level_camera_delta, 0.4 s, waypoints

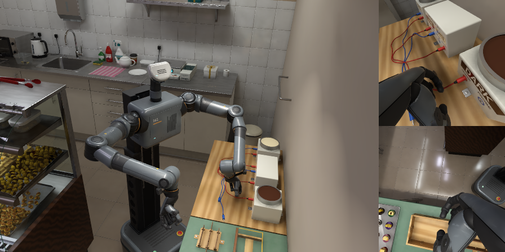R -28 1003 889, 49 58 -65, -55 78 28, 13, tips 17 26 108, 26 67 109, 6 44 75, -13 40 67. L 316 1173 1280, 22 87 -44, -25 -39 -89, 13, tips 17 -26 108, 26 -67 109, 6 -44 75, -13 -40 67. Base. Camera 1254, 2 49 87, 100 -3 0

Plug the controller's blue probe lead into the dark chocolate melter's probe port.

R500500500500500500501t500500500i500499500m500500500r500500500 L460509473519553490501t500500500i500500500m500500500r500500500 B500500500
